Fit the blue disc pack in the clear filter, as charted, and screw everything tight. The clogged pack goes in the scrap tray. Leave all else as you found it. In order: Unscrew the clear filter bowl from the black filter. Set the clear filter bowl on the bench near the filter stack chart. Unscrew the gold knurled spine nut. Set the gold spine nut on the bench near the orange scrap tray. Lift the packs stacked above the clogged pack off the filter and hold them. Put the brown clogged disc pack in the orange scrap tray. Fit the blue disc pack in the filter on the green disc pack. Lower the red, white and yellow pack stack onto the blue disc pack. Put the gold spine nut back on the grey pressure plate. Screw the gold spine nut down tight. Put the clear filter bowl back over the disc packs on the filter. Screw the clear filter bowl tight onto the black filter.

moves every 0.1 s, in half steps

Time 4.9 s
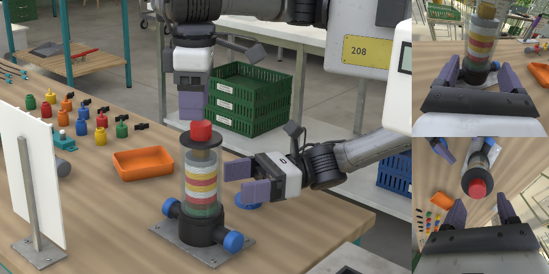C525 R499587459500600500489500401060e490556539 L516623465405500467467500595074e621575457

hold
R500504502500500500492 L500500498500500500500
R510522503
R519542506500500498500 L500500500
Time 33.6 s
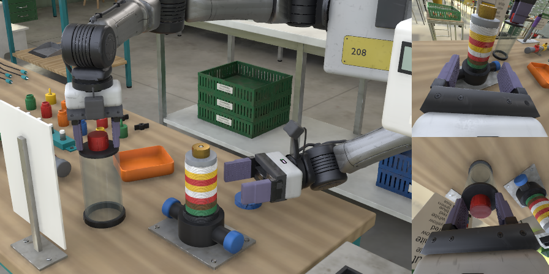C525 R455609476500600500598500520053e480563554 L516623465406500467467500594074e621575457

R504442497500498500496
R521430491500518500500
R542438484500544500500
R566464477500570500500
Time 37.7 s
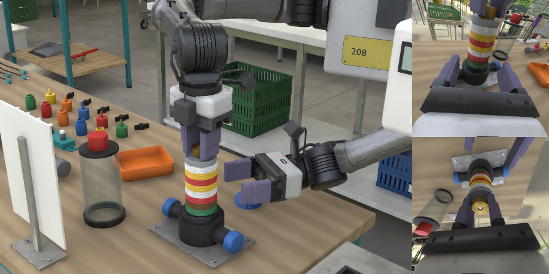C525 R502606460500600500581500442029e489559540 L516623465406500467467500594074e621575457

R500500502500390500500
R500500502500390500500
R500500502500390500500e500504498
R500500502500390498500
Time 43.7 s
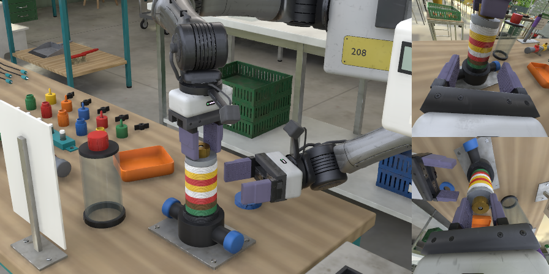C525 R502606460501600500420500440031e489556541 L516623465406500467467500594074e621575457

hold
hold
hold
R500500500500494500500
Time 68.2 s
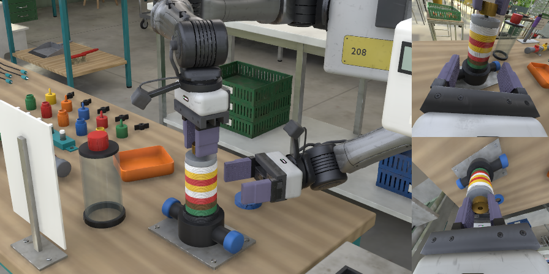C525 R502604460500600500449500586029e488561541 L516623465406500467467500594074e621575457

R500492500
hold
hold
hold
R500476500 L483498492500500502496
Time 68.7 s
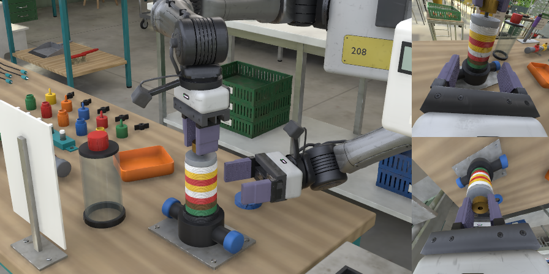C525 R502604460500600500449500586029e488561541 L516623465406500467467500594074e621575457

R501456504500498500500 L464496487
R496454533500492500500 L454494484
R494468565500486500500 L454492484
R492490594500482500500e450492583 L454494484
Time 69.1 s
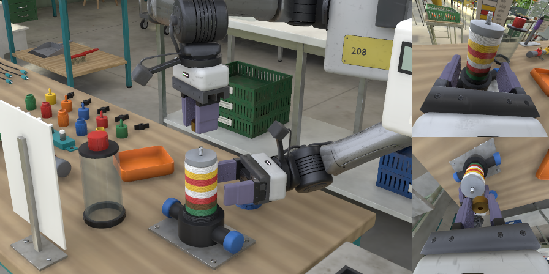C525 R501595467500600499444500583029e485557547 L507622462405499467467500595070e616577460

R494516608502480500500e449506591 L454496486
R493552600502482498500e455524589 L460496485
R495580581502484498500 L466496488
R498600565502486500500 L483498490
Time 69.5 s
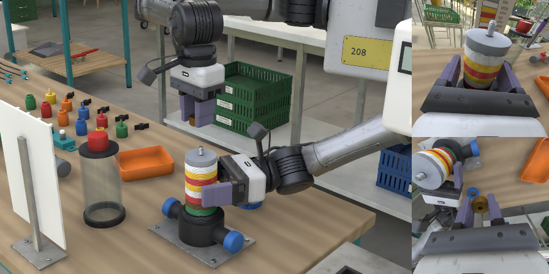C525 R500605487500600500433500575029e475561565 L498621459405499467467500595070e611578463

R499606557500488500500 L496498497500500500494
R497608553500490500500
R497604551500492500500e489538542 L500500500500500500482
R497594541500492500500
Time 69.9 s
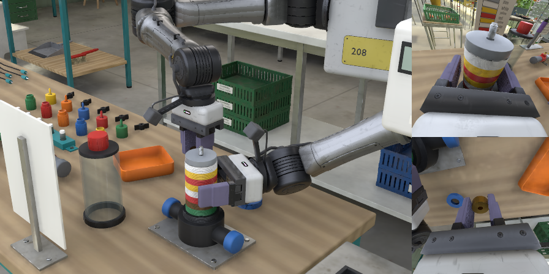C525 R500628499500600500428500569029e472571575 L498621458405500467467500595064e610579464

R498582529
R500568514
R499554506500500500500
R500542500 L500500500500500500496
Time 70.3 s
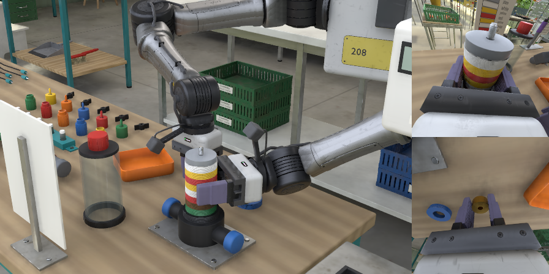C525 R499643503500600500426500567029e472578577 L498621458405499467467500595056e610579464

R500534500
R500520500
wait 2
R500502498500500500511
hold
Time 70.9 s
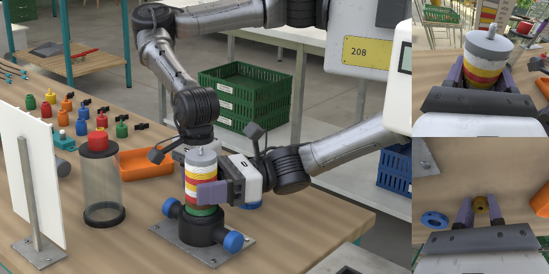C525 R499648503500600500426500567029e472580577 L498621458405499467467500595056e610579464

hold
hold
hold
hold
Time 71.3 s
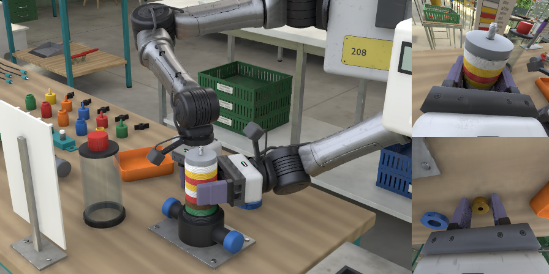C525 R499648503500600500426500567040e472580577 L498621458405499467467500595056e610579464

L500488500
L500466500
L500444498e501454494
L500436498e505444493
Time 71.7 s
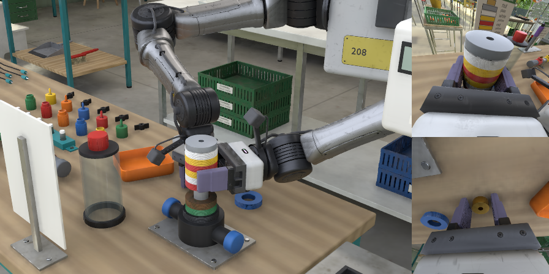C525 R499648503500600500426500567040e472580577 L498613458405499467467500595056e611573463

R500484500500500500520e500502502 L500434498e505446495
R500456500e497478504 L500434500
R504434481487498510532e496464501 L502432500
R509422448469494526500e502464482 L503432496
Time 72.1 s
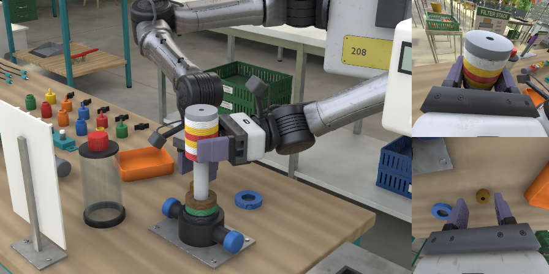C525 R500638500495600494425500567056e472576577 L498599458405500467467500595056e613562462

R518426421455492540500 L518442484500498500500
R522438404445492546500 L540458466
R523448400442492548500 L558476454500496500500
R525448402440492548500 L566490447
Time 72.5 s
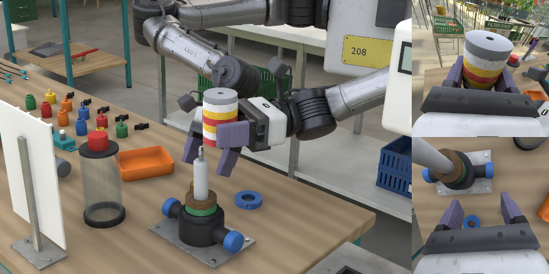C525 R504624480464582455422500562072e474573568 L507591451406500465465500594056e621554458

R523450412445492542500 L567498445500496500500
R515460433456494532500 L567502443500496500500e565494473
R509476459472496520500 L560500450500496500500
R504490483487498510500 L549500461
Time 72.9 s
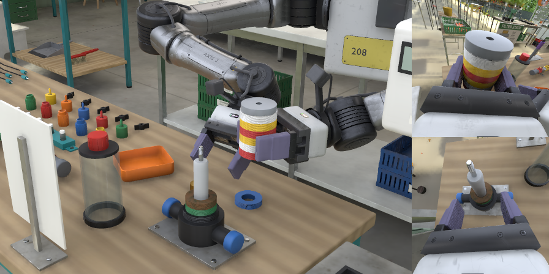C525 R507617467452558434419500559072e477575560 L521591440407500463463500593056e635553452

L531500474500498500500
L513500488
R498500500
hold
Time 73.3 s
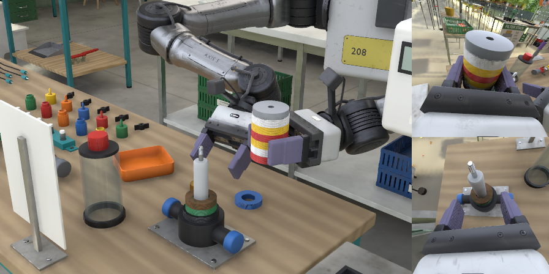C525 R507617467452557434419500559072e478575559 L524591437407500462462500593056e639553450

hold
hold
R490512487
R480524472
R477530467
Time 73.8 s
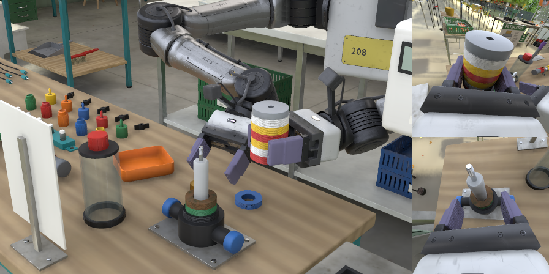C525 R505619465452557434419500559072e478577558 L524591437407500462462500593056e639553450

R477528467
R476526471
R480522474
R488514485
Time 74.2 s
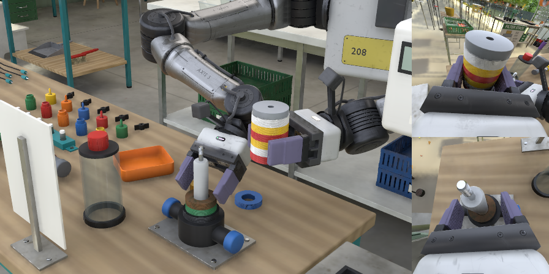C525 R500625458452557434419500559072e480579556 L524591437407500462462500593056e639553450

R497504494
hold
R500498500500500500480
hold
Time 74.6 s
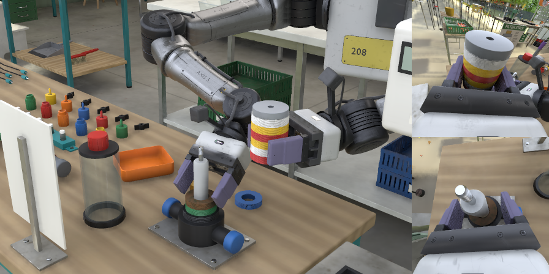C525 R500625457452557434419500559072e480580555 L524591437407500462462500593056e639553450

hold
hold
hold
hold
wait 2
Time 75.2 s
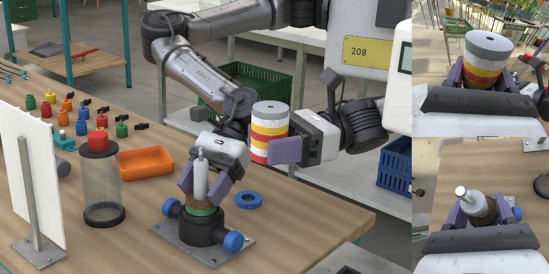C525 R500625457452557434419500559054e480580555 L524591437407500462462500593056e639553450

R500476500e496480503
R500450500
R498434498
R498432498
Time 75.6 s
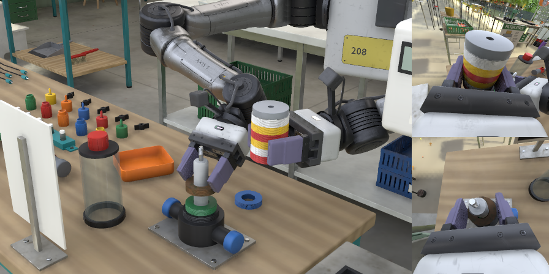C525 R500617457452557434419500559054e479574556 L524591437407500462462500593056e639553450

R500428500
R500428500
R498428502500502500500
R493430511502506500500
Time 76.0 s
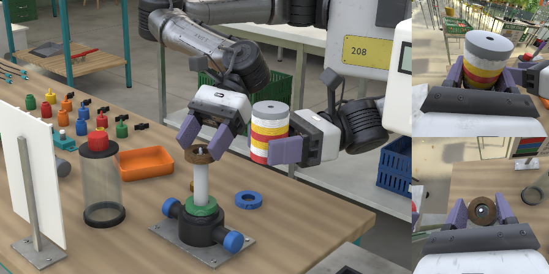C525 R500601458452557434419500559054e478567557 L524591437407500462462500593056e639553450

R477444541504522497500
R458466576505538495500
R447500600507550493500e480488549
R442528611507554491500
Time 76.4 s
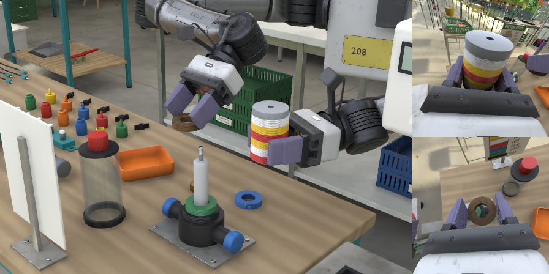C525 R492594472439561449436500577054e476562564 L524591437407500462462500593056e639553450

R444552608507554491500
R447564604505552491500
R451570601505552491500
R451572601503552490500
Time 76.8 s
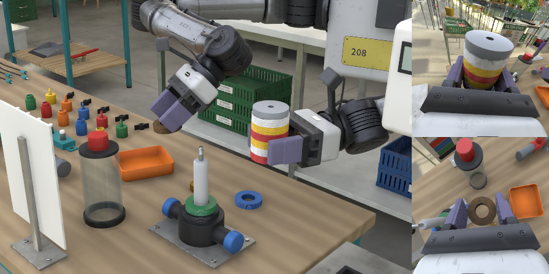C525 R481606494430567477470500595054e472567575 L524591437407500462462500593056e639553450

R451572601503552490500
R451570601503550490500
R454566597501548492500e493518557
R457562590499546492500
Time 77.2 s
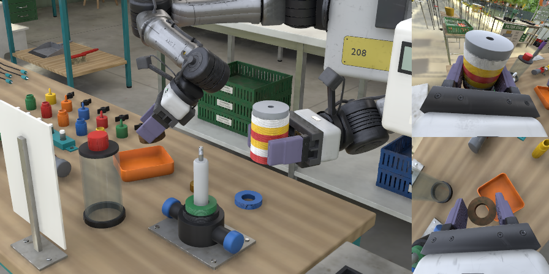C525 R471621516431573504506500600054e470574588 L524591437407500462462500593056e639553450

R467548571499536494500
R478534549499526494500
R489516524
hold
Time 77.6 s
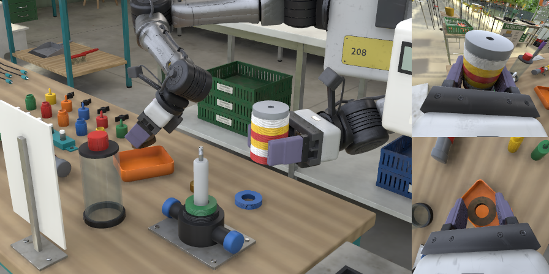C525 R465629527436575517526500597054e470576595 L524591437407500462462500593056e639553450

R500500500502500500500
hold
R500502500
R500518498
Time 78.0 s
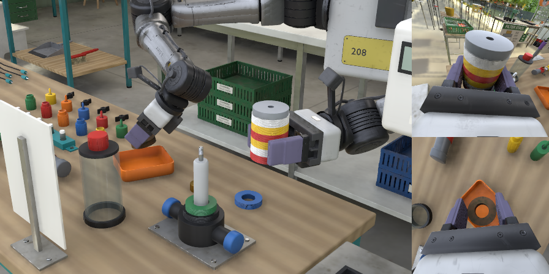C525 R465629527437575518526500597054e470576595 L524591437407500462462500593056e639553450

R498534498
R498544500
R498546500
R500542500
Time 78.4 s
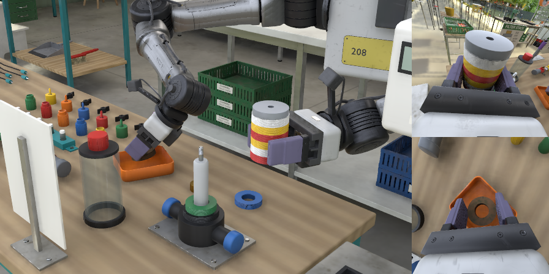C525 R465637527437575518526499596054e470579594 L524591437407500462462500593056e639553450

R500536500
R500522498
hold
hold
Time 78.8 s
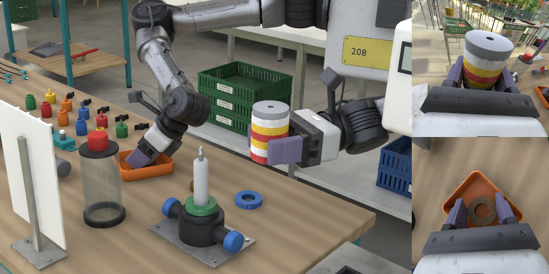C525 R465643527437575518526499597054e470581593 L524591437407500462462500593056e639553450

hold
R500498500500500500507
hold
R498500500
hold
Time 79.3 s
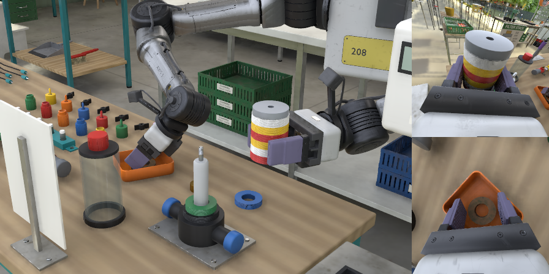C525 R465642527437575518526499597061e470581593 L524591437407500462462500593056e639553450

R500484500
R500456500
R515438490500494502510
R544436470501482506500
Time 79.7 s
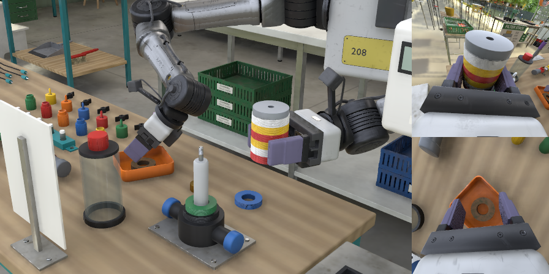C525 R466635527436575517525499597070e470579594 L524591437407500462462500593056e639553450

R574454448501468508500e502486451
R594486435501460510500e507498429
R604506432500456512500
R608512429500454514500
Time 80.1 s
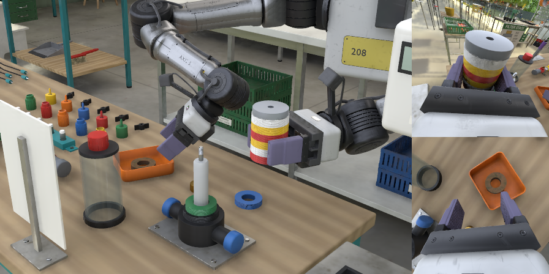C525 R485629514428570498497500600071e472578580 L524591437407500462462500593056e639553450

R608514429500454512500
R607514427497454510500
R608512429495456511500e538512406
R606512432493458511500e544510407
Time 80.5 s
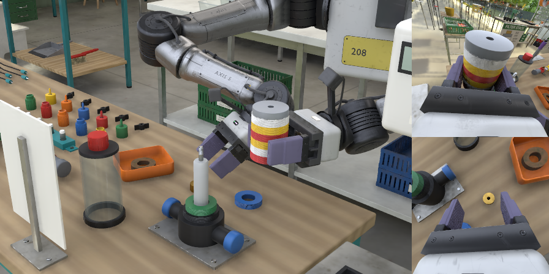C525 R508632499427563472464500593071e478582559 L524591437407500462462500593056e639553450

R591510440495462509500
R567508457497470506500
R539504475497482504500
R515502490
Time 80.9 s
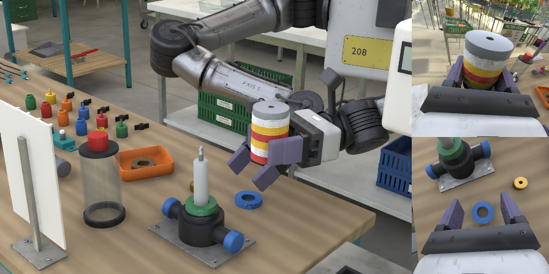C525 R523634489432557455444500583071e486584547 L524591437407500462462500593056e639553450

hold
hold
hold
hold
R498520500
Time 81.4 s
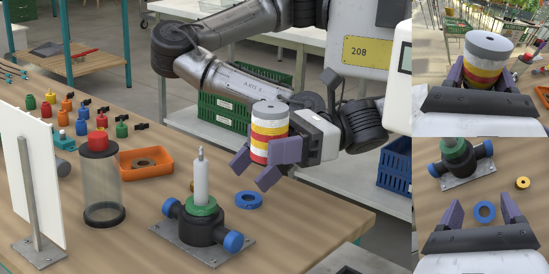C525 R524634488432557454444500583071e486584546 L524591437407500462462500593056e639553450

R496540499
R498548498
R498542500
R498526500
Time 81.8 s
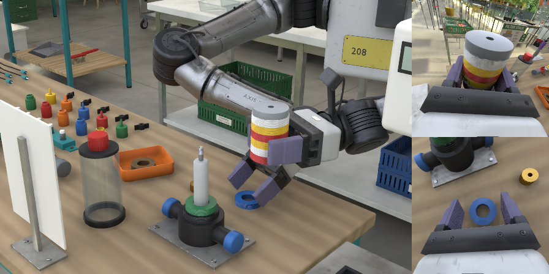C525 R523643488432557454444500583071e487589547 L524591437407500462462500593056e639553450

hold
hold
R500498500500500500480
hold
hold
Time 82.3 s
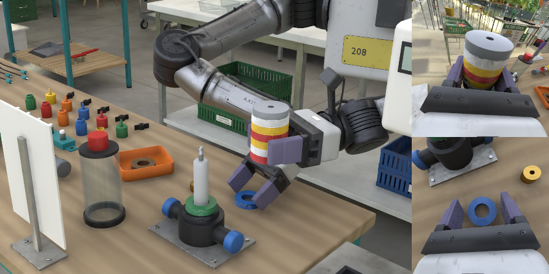C525 R523644488432557454444500583071e487590547 L524591437407500462462500593056e639553450

hold
hold
hold
hold
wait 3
